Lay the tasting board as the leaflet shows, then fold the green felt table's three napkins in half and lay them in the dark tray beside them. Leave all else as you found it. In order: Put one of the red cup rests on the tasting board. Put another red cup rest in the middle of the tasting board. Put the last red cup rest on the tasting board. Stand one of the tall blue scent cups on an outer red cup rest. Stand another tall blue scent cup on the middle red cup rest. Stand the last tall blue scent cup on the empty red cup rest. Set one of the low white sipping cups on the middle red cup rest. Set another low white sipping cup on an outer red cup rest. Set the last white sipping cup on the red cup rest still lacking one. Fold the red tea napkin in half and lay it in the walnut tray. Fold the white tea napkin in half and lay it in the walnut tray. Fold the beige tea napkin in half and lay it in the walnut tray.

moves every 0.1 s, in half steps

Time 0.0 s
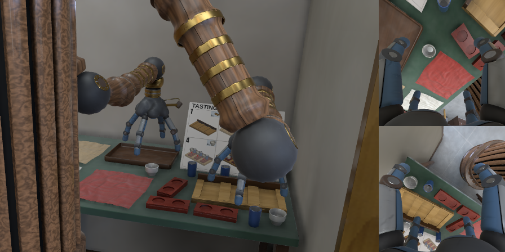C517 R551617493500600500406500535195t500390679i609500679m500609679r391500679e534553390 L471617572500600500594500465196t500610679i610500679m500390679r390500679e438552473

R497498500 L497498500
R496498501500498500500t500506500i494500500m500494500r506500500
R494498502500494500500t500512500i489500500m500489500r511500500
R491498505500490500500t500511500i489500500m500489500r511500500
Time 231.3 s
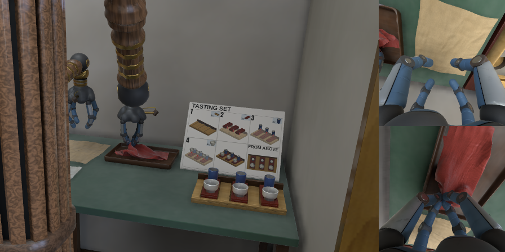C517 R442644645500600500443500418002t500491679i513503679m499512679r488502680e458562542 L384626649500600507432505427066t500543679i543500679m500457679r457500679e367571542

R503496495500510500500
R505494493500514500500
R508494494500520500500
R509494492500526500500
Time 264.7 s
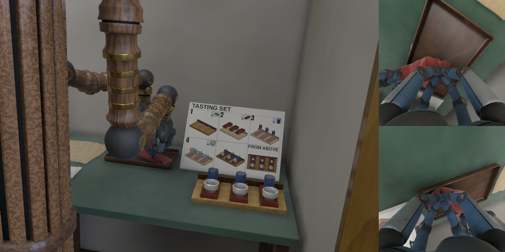C517 R473639605485594531469466589000t500491679i513503679m496510678r486499680e461585481 L457637633501600498410502544007t500510678i511497678m500484676r487498678e392553553

R498468514488500497500 L487470506493480495500
R499462518488498497500 L483468504491478495500
R501460517488498497500 L482464507491478495500
R501460517488500497500 L481466505491476495500
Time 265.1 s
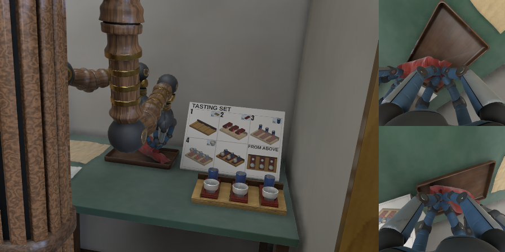C517 R474631608486597522468475591000t500491679i513504679m496510678r487499680e461584491 L454630635506600492405508529007t500510678i511497678m500484676r487498678e390554554

R499462518488500497500 L483466504491476495500
R499462518488498497500 L483466504492478496500
R501462520489498499500 L483466504493478495500
R501462520492496499500 L484466503493476495500
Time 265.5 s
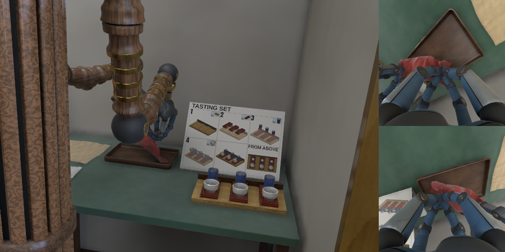C517 R474623613487598514466483593000t500491678i513504679m495510678r486499680e461581503 L451623636512599489401513511007t500510678i511497678m500484676r487498678e388555554

R501462520494492499500 L483466501496474498500
R501464520496490501500 L483464501498474501500
R502464522498490501500 L484464500498476501500
R500464523498490501500 L486464501500476500500
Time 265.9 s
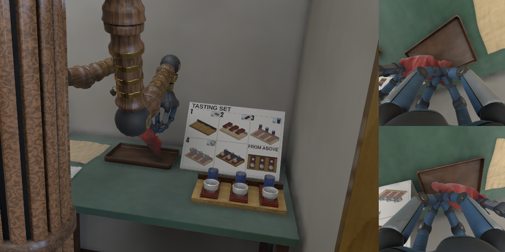C517 R475616617486598510460485590000t500491678i513504679m496510678r487499681e462578512 L448616636514598490401513492007t500510678i511497678m499484676r487498678e387556553

R500464523497488500500 L486466501500474500500
R500464523498488501500 L486466501498474501500
R500464523498488501500 L486468501497476500500
R500466523498488501500 L487470500498476501500
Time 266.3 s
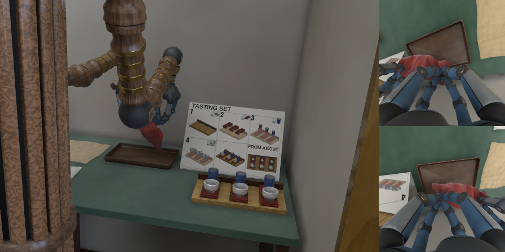C517 R475608623484598507452486586000t500491678i513504679m496510678r487500681e463575521 L446609637516598492405513473007t500510678i511497678m499484676r487498678e387558551

R499466524498490501500 L487468500498476501500
R499466524500494500500e527478537 L488466502500476500500
R499470521500496500500e554480529 L491470502500478500500
R502476519498496501500e563480524 L493474501498482501500
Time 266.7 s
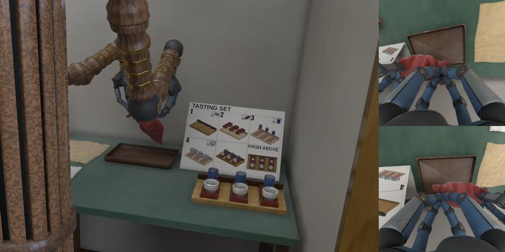C517 R476602628484599505447487584000t500491678i513504679m496510678r487500681e469571528 L444602638517598495411513457007t500510678i511497678m499484676r487498678e388558550

R503480516498496501500e557480523 L494476502498484501500e514490504
R501480517498496501500e547478524 L494478502500482500500
R501478517498494501500e538476526 L494480502499482498500
R498480514e529478523 L493482501500486500500
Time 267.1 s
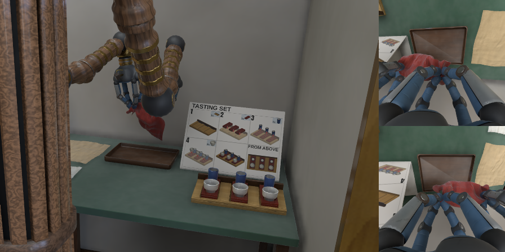C517 R476598632483599503444488582000t500491678i513504679m496510678r487500681e479567532 L443598639517598496417513445007t500510678i511497678m499484676r486499678e389557550

R498484510500498500500e521484517 L494484502500490500500
hold
hold
L497498497
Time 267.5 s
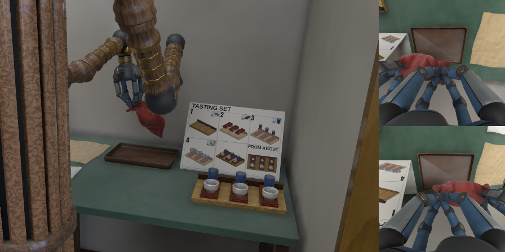C517 R476597633483599503444488582000t500491678i513504679m496510678r487500681e481565534 L443597639517598497419512443007t500510678i511497678m499484676r486499678e390557550

hold
hold
hold
hold
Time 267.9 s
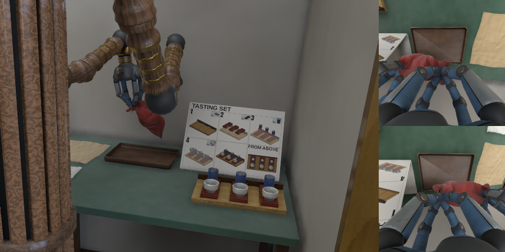C517 R476597633483599503444488582000t500491678i513504679m496510678r487500681e481565533 L443597639517598497419512443007t500510678i511497678m499484676r486499678e390557550

L497498497500498500500
hold
R497502497 L497502497
R497506497500498500500 L497508497
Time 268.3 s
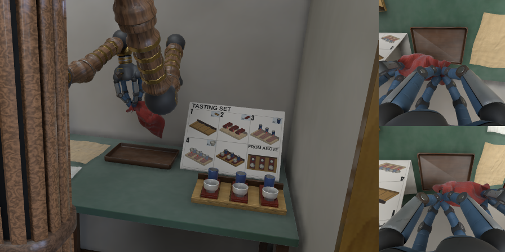C517 R476597633483599503444488582000t500491678i513504679m496510678r487500681e481565533 L443597639517598497419512442007t500510678i511497678m499484676r486499678e390557549

R497514497 L497516497
R497520497 L496522495
R496528495 L496528495
R498534494 L496534495
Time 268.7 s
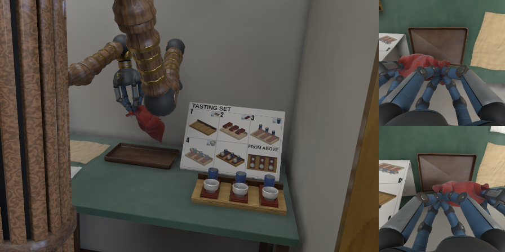C517 R476603633483598503443488581000t500491678i513504679m496510678r487500681e481566532 L443603639517598497419512442007t500510678i511497678m499484676r486499678e389558548

R497536493 L496536495
R497536493 L495536494
R498536494 L497536493
R498536494 L497536493
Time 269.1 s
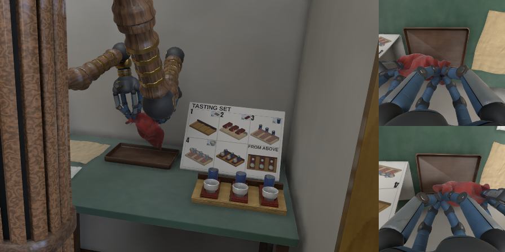C517 R476611632483598503443488582000t500491678i513504679m496510678r487500681e480568529 L443611638517598497419512442007t500510678i511497678m499484676r486499678e387560547

R497536493 L497536493
R497536490 L495536491
R496536488 L496536488
R496534485 L495534484500498500500
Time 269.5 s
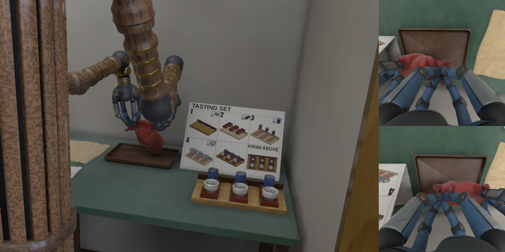C517 R476620630483598503443488581000t500491678i513504679m496510678r487500681e479570526 L442620636517598497419512442007t500510678i511497678m499484676r486499678e385563545

R495532481 L493532482
R495530478 L494532479
R494530477 L493532475
R493530475 L493530475
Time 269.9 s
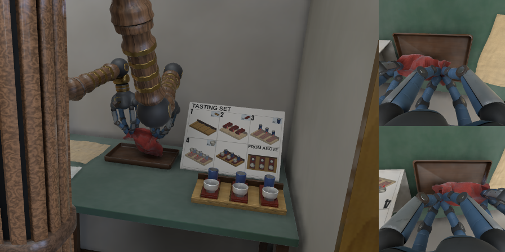C517 R475627625483598503443488582000t500491678i513504679m496510678r487500681e477573521 L441627631517599497420512442007t500510678i511497678m499484676r486499678e383566541

R494526474 L493526475
R493526472 L492526473
R495524471 L492524471
R492522468 L492522468
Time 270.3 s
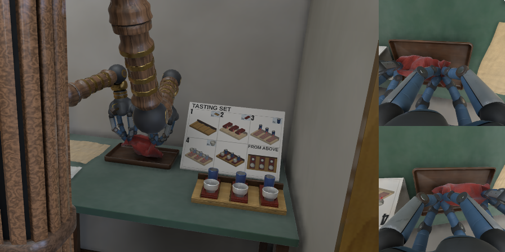C517 R474633620483598503443488582000t500491678i513504679m496510678r487500681e475576515 L440633626517599497420512442007t500510678i511497678m499484676r486499678e380569536

R492518465 L492518465
R491518463 L491516463
R491516463 L491516463
R491512463 L491514463
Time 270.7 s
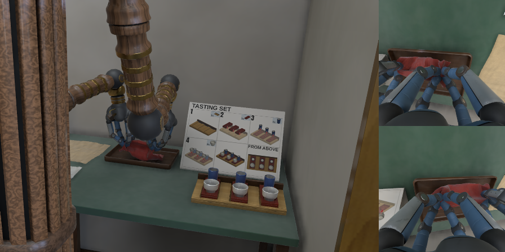C517 R473637612483598503443488581000t500491678i513504679m496510678r487500681e472579508 L439637618517599497420512442007t500510678i511497678m499484676r486499678e376573530

R493512462 L491512463
R493510462 L491512463
R491512463 L490512462
R491512463 L491512463
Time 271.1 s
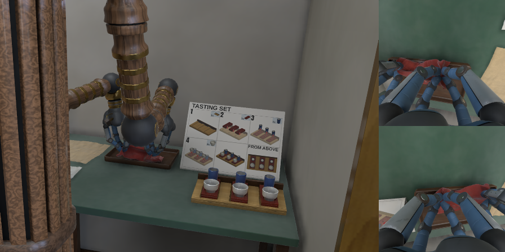C517 R472640604483598503443488582000t500491678i513504679m496510678r487500681e469582500 L437640610517599497420512442007t500510678i511497678m499484676r486499678e371577524

R491512463 L491512463
R493512462 L491512463
R493512462 L492514461
R491514463 L493514462
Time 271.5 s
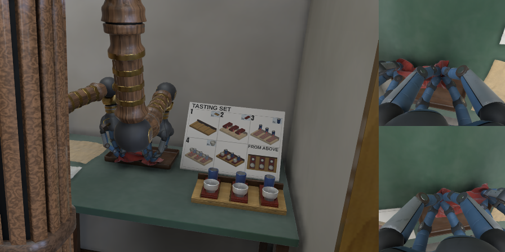C517 R470643596483598503443488581000t500491678i513504679m496510678r487500681e465584492 L436643602517599497420512442007t500510678i511497678m499484676r486499678e366579519

R492512468 L492512468
R495508471 L492510471
R494508477 L494506477
R496506485 L496504483
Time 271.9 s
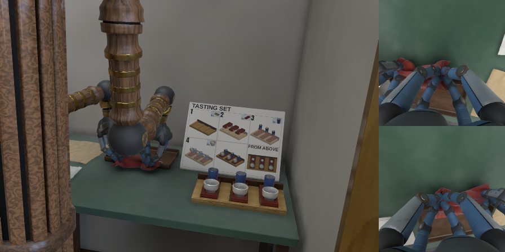C517 R469645591483598503443488581000t500491678i513504679m496510678r487500681e462585487 L435645597517599497420512442007t500510678i511497678m499484676r486499678e362581514

R497502490 L497504490
hold
hold
hold
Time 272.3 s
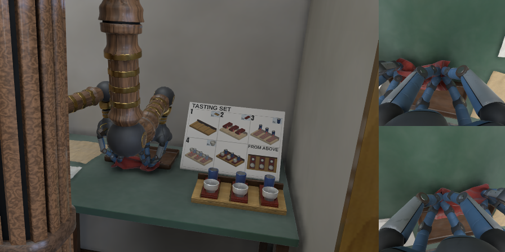C517 R469645590483598503443488582000t500491678i513504679m496510678r487500681e462585486 L435646596517599497420512442007t500510678i511497678m499484676r486499678e362581514

hold
hold
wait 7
R498500494 L497498493
R497500487 L497498487
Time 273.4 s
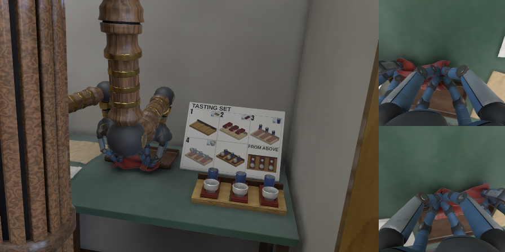C517 R469645590483598503443488581000t500491678i513504679m496510678r487500681e461585485 L435645595517598497420512442007t500510678i511497678m499484676r486499678e361582514

R495500478 L494500479
R493500472 L492500473
R491500466 L491500466
R493500462 L491500463
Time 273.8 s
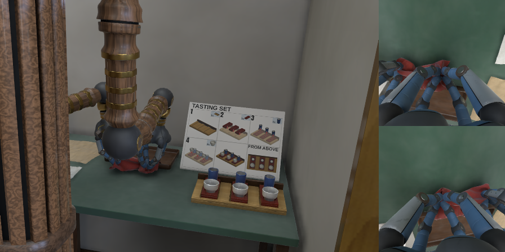C517 R468646584483598503443488581000t500491678i513504679m496510678r487500681e459585480 L434646590517598497420512442007t500510678i511497678m499484676r486499678e358583510

R492502461 L492502461500502500500
R492502461e492500468 L492502461
R492502461 L492502461
R493502459 L492500461
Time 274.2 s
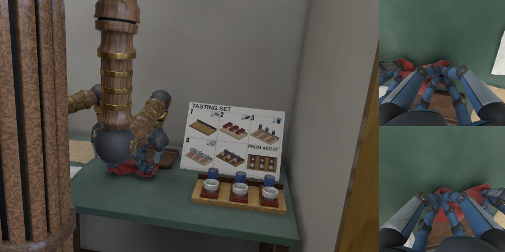C517 R467646576483598503443488581000t500491678i513504679m496510678r487500681e456585472 L432646582517599497419512443007t500510678i511497678m499484676r486499678e352584506

R493502459 L490502459
R492500461 L492500461
R492500461 L492502461
R493502459 L490502462
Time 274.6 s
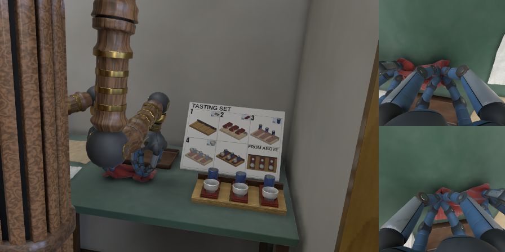C517 R465647567483598503443488581000t500491678i513504679m496510678r487500681e453585464 L431647573517599497419512443007t500510678i511497678m499484676r486499678e346585501

R493502459 L490502462
R492502461 L492500461
R492502461 L492502461
R493502462 L493502462
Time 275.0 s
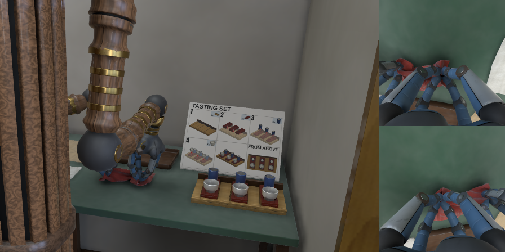C517 R464647559483598503443488582000t500491678i513504679m496510678r487500681e449584456 L429647565517599497419512442007t500510678i511497678m499484676r486499678e341585497

R492502465 L492502465
R493502469 L493500469
R495500478 L495502478
R497500484 L496502485
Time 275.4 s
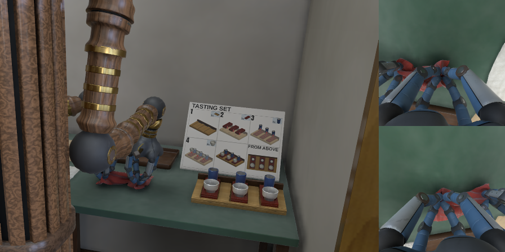C517 R463648553483599503443488581000t500491678i513504679m496510678r487500681e447582450 L428648559517599497419512442007t500510678i511497678m499484676r486499678e337585495

hold
hold
L499498498
hold
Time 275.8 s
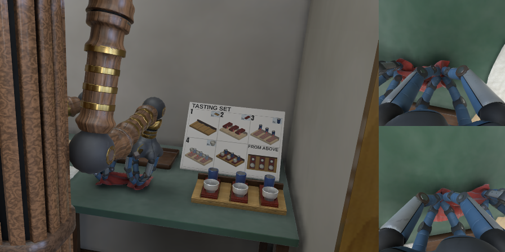C517 R463648552483599503443488581000t500491678i513504679m496510678r487500681e447582450 L428648558517599497419512442007t500510678i511497678m499484676r486499678e336585494

hold
Lt500478484i466503473m501529479r534501474
Lt500495493i487503488m501512491r514501488
Lt500518500i514503498m501488500r488501498
Lt500520500i526503501m501478503r476501501
Lt500527503i529502503m501474506r473501503
